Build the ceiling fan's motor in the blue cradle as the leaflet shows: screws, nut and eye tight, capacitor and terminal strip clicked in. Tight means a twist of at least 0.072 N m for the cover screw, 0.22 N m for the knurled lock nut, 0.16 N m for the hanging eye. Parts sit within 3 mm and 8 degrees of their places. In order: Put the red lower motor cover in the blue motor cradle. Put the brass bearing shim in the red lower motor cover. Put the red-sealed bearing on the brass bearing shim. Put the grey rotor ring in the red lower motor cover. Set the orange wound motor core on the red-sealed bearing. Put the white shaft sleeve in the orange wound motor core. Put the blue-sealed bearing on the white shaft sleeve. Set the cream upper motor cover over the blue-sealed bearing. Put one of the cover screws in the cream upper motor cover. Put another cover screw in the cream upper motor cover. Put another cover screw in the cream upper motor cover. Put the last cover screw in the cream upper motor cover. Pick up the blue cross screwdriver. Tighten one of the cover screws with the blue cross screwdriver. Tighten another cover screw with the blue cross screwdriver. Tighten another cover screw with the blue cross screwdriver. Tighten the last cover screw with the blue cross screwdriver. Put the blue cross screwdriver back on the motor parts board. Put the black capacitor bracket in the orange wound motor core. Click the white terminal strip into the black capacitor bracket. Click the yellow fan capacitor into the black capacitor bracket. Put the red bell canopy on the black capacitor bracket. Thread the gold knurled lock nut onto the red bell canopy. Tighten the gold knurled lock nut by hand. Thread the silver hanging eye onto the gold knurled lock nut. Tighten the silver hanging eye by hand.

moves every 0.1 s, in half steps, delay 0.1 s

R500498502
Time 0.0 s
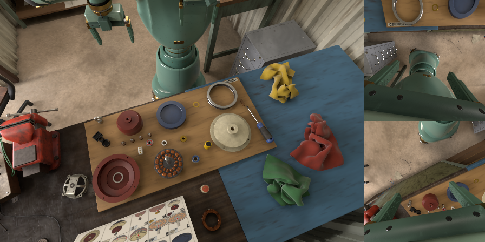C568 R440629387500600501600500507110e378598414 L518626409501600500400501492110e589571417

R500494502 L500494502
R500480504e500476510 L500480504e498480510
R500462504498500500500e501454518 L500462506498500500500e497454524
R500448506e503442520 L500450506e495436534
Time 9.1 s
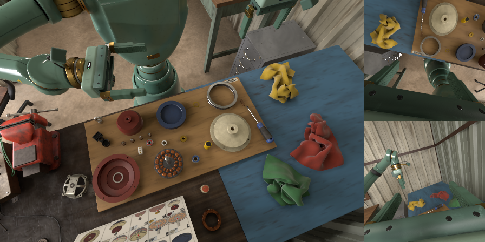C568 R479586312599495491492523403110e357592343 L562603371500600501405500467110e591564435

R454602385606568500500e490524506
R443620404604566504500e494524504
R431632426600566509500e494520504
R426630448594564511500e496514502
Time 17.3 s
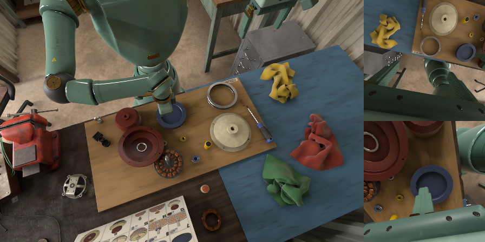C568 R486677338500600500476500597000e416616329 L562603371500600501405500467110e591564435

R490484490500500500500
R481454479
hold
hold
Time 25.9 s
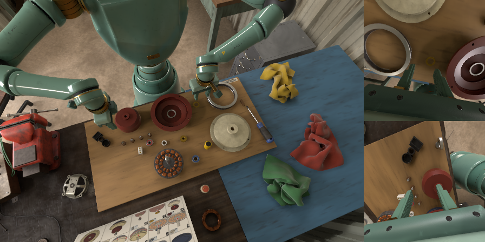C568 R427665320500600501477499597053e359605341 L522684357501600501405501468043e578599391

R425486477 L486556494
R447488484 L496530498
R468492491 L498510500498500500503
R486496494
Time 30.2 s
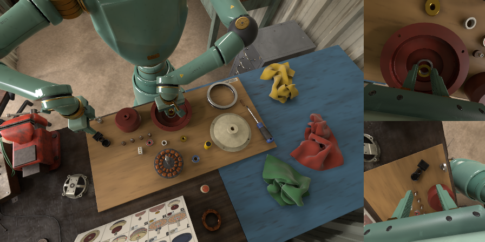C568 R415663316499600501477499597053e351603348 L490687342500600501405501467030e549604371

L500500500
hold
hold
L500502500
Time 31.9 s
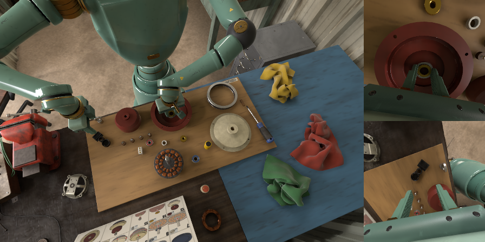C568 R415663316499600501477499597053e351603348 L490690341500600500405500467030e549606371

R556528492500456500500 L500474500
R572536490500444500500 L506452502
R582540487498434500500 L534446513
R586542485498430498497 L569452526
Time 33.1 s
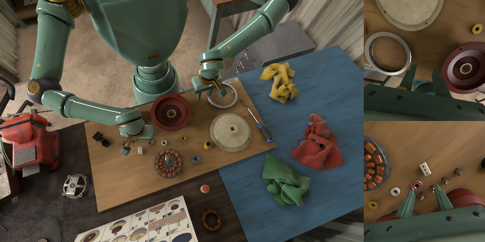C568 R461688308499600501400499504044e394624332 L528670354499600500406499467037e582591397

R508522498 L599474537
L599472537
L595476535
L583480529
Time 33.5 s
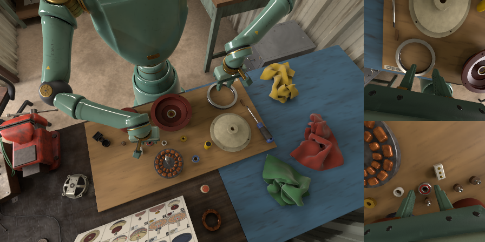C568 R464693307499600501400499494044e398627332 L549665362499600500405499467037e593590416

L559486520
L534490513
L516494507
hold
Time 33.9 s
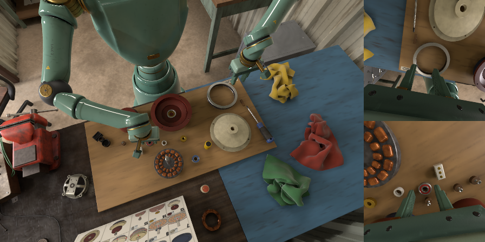C568 R464693307500600500400500494044e398627332 L562662366499600500405499467037e596590428

L500500500
L500500500
R498502500
R498510502
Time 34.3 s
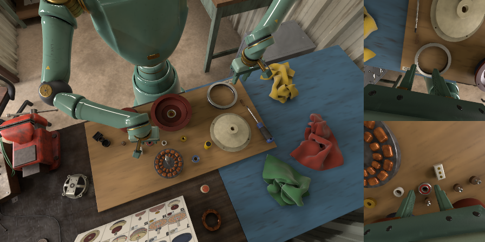C568 R464693307500600500400500494044e398627332 L563661366499600500405500467037e596590428

R498520502
R500516502
hold
hold
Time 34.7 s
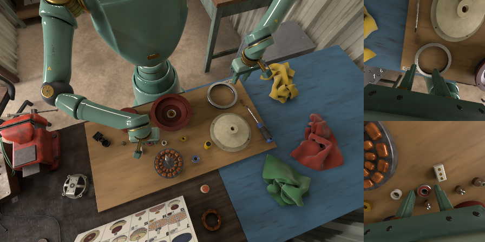C568 R464696308499600500400499494044e398629333 L563661366499600501405500467037e596590428

hold
R498498500500500502460
R498500500500500502460
R500500502500500500464
hold
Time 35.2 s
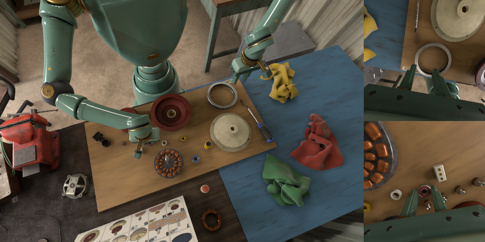C568 R464696307499600500400499494030e399628333 L563661366499600501405500467037e596590428

R500488500
R500468500
R506444508
R517426525
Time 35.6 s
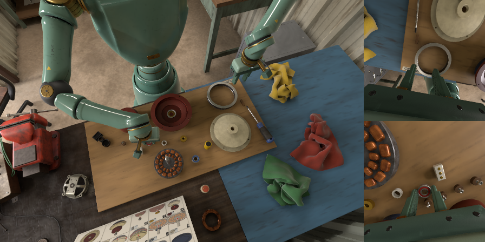C568 R464693307499600500400499494030e398627332 L563661366499600501405500467037e596590428

R532432547
R546454566
R555472580
R559478586
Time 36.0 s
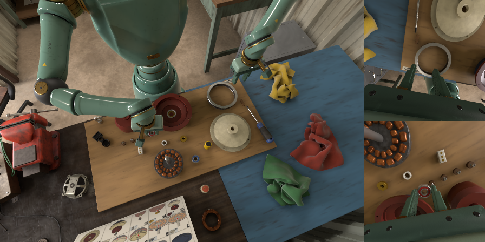C568 R471680316499600500400499495030e401621330 L563661366499600501405500467037e596590428

R559482584
R559486584500498500500
R551506574
R536538553500500500500
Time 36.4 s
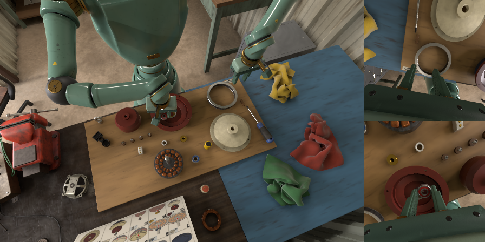C568 R484677333499600500400499494030e412619329 L563661366499600501405500467037e596590428

R519556529
R506554512
R500534502
R500514500
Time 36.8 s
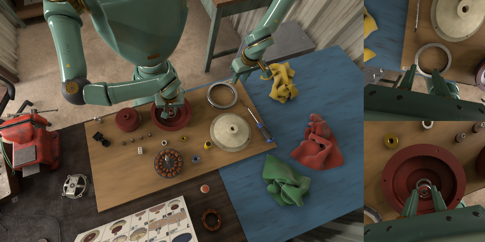C568 R489686341499600500400499494030e418625332 L563661366499600501405500467037e596590428

hold
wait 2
R500500500
R500502500
R500504500
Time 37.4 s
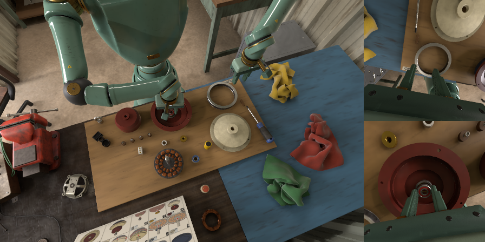C568 R489688341499600500400499494030e418626333 L563661366499600501405500467037e596590428

R500508500
R500510500
R500510500
R500508500
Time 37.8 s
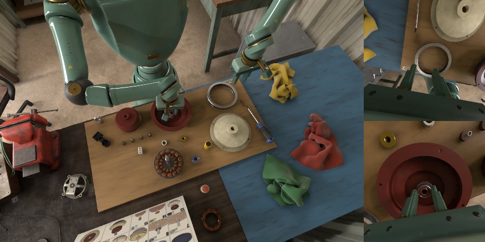C568 R489690341499600500400499494030e418627333 L563661366499600501405500467037e596590428

hold
hold
R500498500
hold
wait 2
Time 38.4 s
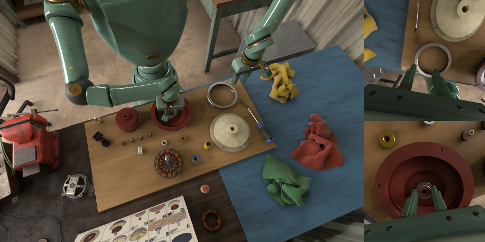C568 R489691341499600500400499494030e418628333 L563661366499600501405500467037e596590428

R500500500500500500514 L490518500500500500511
R500496500500500500509 L482538503500500500532
R498476500 L472560503
R492456498 L464576503500500500521
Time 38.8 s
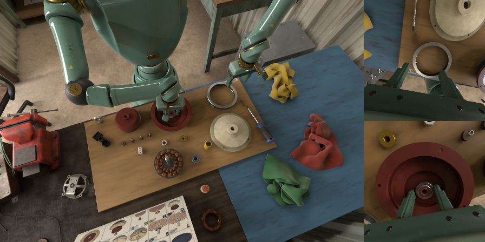C568 R489690341499600500400499494039e419627333 L560667366499600501406500467069e596592427

R464450491 L458584505
R433452478 L460582505
R411460469 L472566503498500500500
R401468467 L486548500
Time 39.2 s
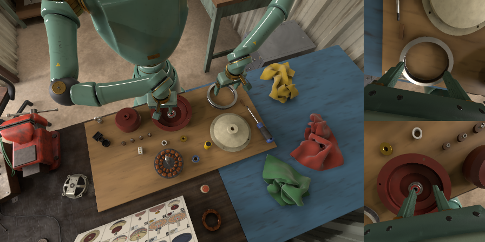C568 R480680337500600500400500494039e411621330 L552684367499600501406500467090e594599419

R399474467 L496526502
R399474465 L500508502498500500505
R397474465
R395474466 L500498500500500500497
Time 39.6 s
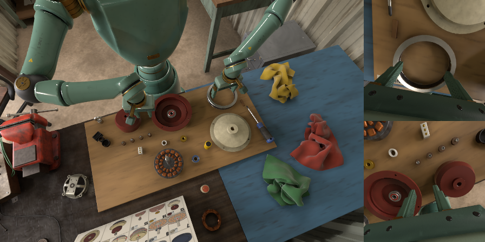C568 R459674330500600500400500494039e390616330 L552689367499600500406500467095e593602417

R397474465
R399474465
R397472465
R399472467
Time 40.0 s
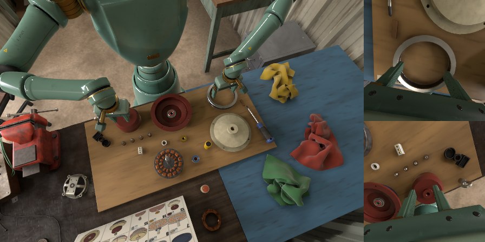C568 R437668323500600500400500494039e369611336 L552689367499600501406500467092e593602417

R407476469
R417480473
R441484480
R466490489
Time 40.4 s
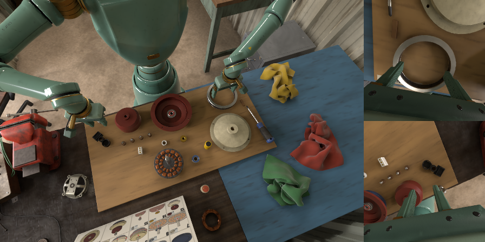C568 R418663317499600500400499494039e354606346 L551689367499600501406500467092e593602417

R484496497
hold
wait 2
R500498500
L498502500
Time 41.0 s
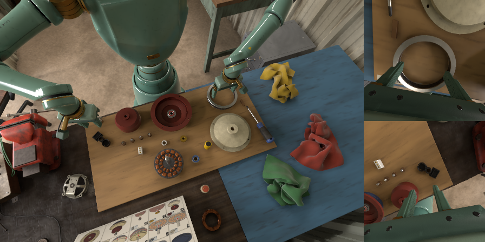C568 R415663316499600500400499494039e351605348 L551689367499600501406500467092e593602417

L498512500
L500522502
L500526502
L500524502
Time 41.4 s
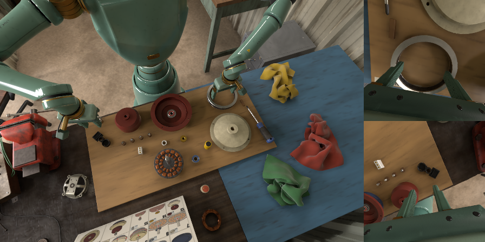C568 R415663316499600500400499494039e351605348 L551692367499600501406500467092e593604417

L500514502
hold
hold
hold
L500500500500500500518
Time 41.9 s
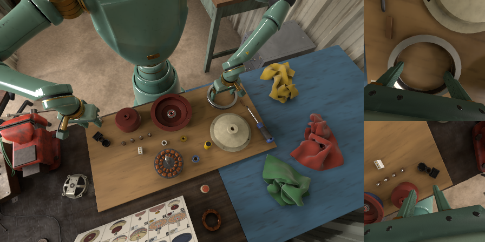C568 R415663316499600500400499494039e352605348 L551695368499600501406500467092e593605416

hold
hold
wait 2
L500498500
L500478500
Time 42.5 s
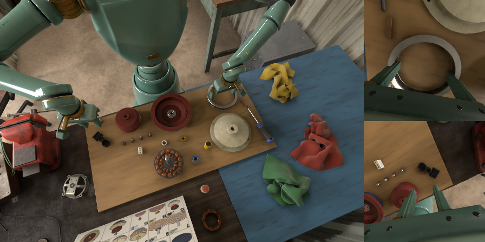C568 R415663316499600500400499494039e352605348 L551695367499600501406500467105e593605416

L496452500
L478426491
L453422482e491456468
L427442468
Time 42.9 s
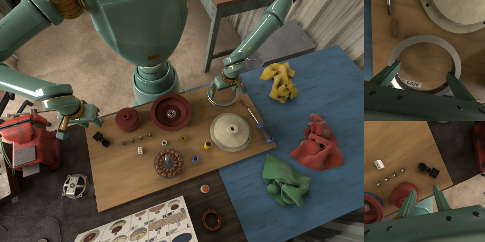C568 R415663316499600500400499494039e352605348 L550687367499600501406500467106e593602417

L409472461
L396486458
L394490458
L398490457
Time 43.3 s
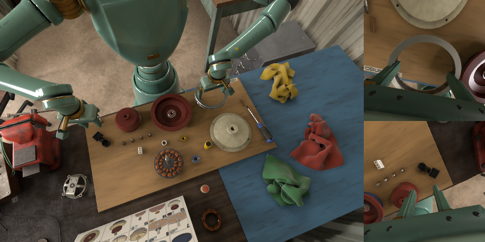C568 R415663316499600500400499494039e352605348 L532680360500600501406500467106e585597400

L396490458
L396490458
L396488456
L398488455
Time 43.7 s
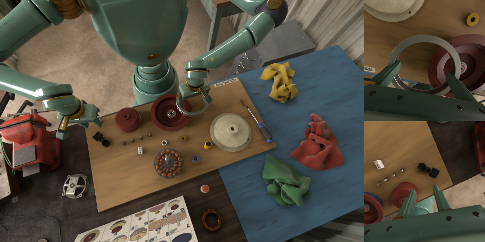C568 R415663316499600500400499494039e352605348 L508679350500600501406501467106e565597380

L405492459
L429506472
L457518483498502500500
L484514493
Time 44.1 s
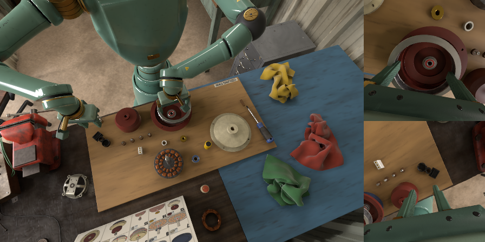C568 R415663316499600500400499494039e352605348 L491680342500600501406501467106e551600372

hold
L500496500
hold
hold
L500498502
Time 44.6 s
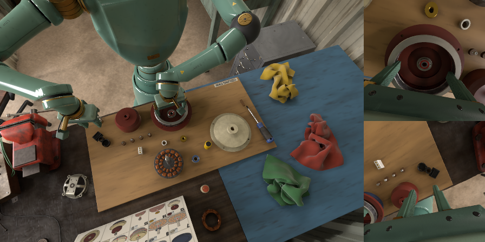C568 R415663316499600500400499494039e352605348 L490681342500600501405501468106e550600371

L500500502502500502500
L500502502
L500504500
L500506502
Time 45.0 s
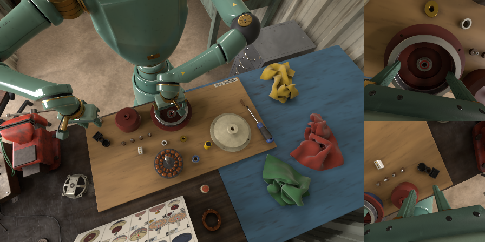C568 R415663316499600500400499494039e352605348 L490682342499600502405500468106e551601372

L500506502
L500504502
L500504500
L500506500
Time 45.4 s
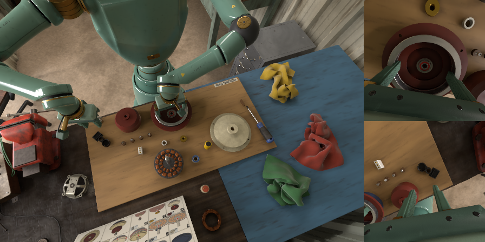C568 R415663316499600500400499494039e352605348 L490684342499600502405500468106e550603372

L500506502
L500502502
hold
hold
R518496493 L500500502502500500490
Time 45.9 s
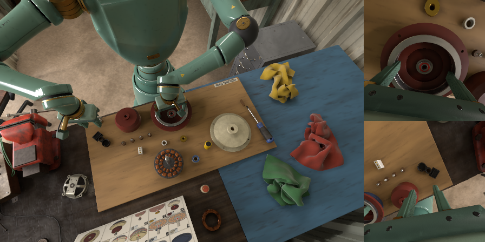C568 R415663316499600500400499494039e352605348 L490685342500600501405500468106e550603372

R539492483500500500503 L500496502502500500490
R565486472 L500478502
R585482463500500500495 L508456502
R597480459 L538452513
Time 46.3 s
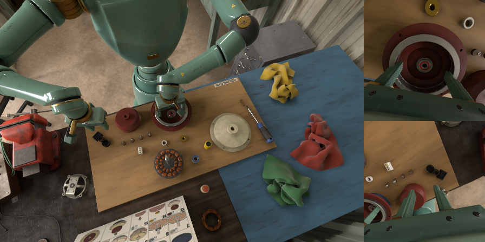C568 R425661311499600501400499494042e358606342 L490683342500600502405500468096e550602371

R601480457 L571460526
R605480456498500498500 L593470533500500500503
R605478456 L599474537
R603478456 L599476537502500500495
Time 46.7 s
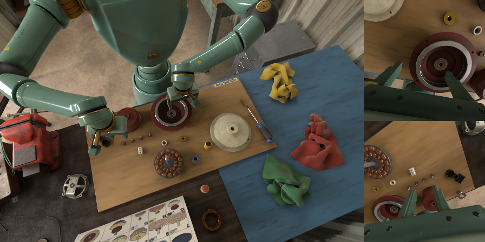C568 R446657302499600501400499494037e378605331 L505675347500600501405500468099e562595378

R603478456498500498503 L599476537
R603480454 L601478537
R603480454498500500495 L601478537
R603478454 L599478537
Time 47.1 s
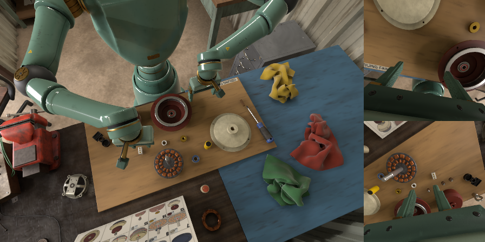C568 R468653292499600501400499495040e402603326 L526670354499600502405499468094e579592393

R597482459498500498500 L599476537500500498500
R573500469 L601476537
R543516481 L599478535
R518516489 L589480533
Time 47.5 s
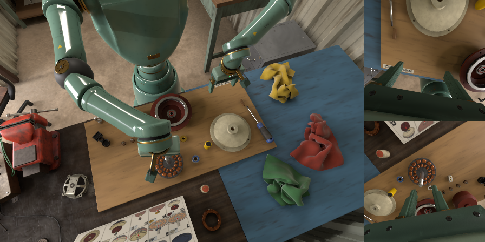C568 R485652284499600502400499494034e429600329 L547665361499600501405499468094e591590412

L579482527
L557486520
L534492513
L516496507
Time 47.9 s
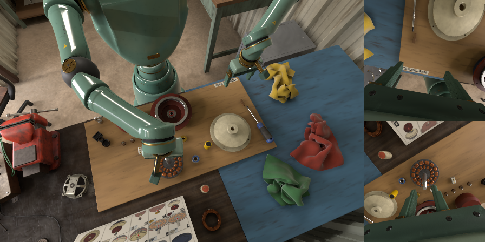C568 R487654283500600501400500494034e433601331 L561662366499600501405499468094e596591426

L506498502
hold
hold
R498516500
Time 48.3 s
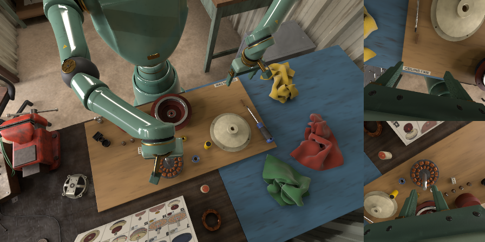C568 R486654283500600500400500494034e432601331 L563661366499600502405500468094e596591428

R498534500
R500548500
R500552500
R500554502
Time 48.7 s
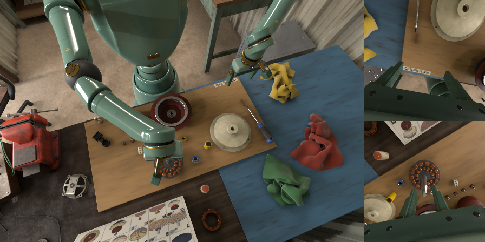C568 R486661283499600501400500494034e433604331 L563661366500600502405500468094e596591428

R500552502
R500546500
R498534498
R498518500
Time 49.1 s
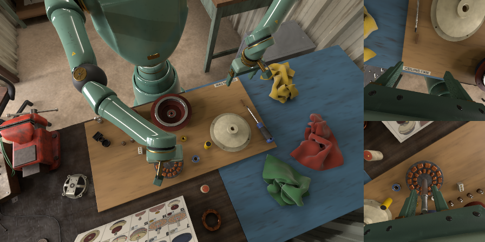C568 R486672283499600501400499494034e434610332 L563661366500600502405500468094e596591428

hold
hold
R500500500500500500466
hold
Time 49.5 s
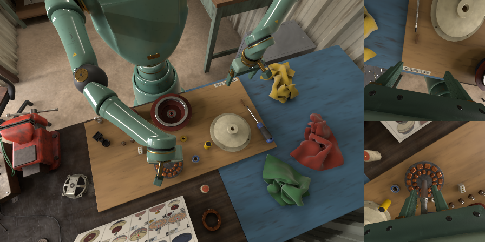C568 R486673283499600500400499494031e434611333 L563661366499600502405500468094e596591428

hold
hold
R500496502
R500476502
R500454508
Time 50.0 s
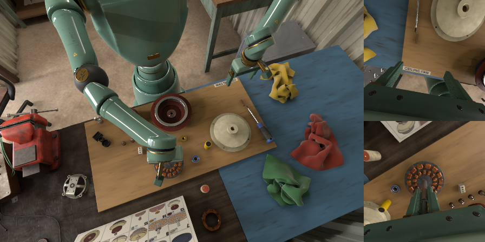C568 R486674283499600501400499494014e435611333 L563662366499600502405500468094e596591428

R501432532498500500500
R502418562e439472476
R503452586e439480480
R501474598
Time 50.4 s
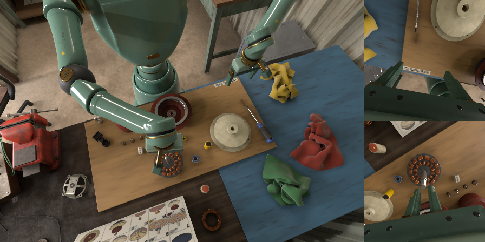C568 R487660291500600499400500494018e427607330 L562661366499600501405500468094e596591428

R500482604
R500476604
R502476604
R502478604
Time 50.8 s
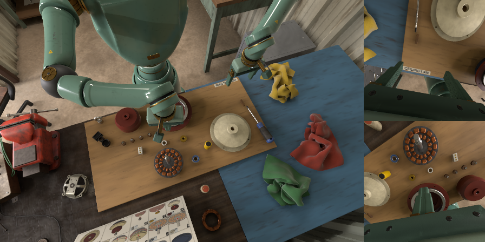C568 R488656313500600499400500494000e418604327 L562661366499600502405500468094e596591428

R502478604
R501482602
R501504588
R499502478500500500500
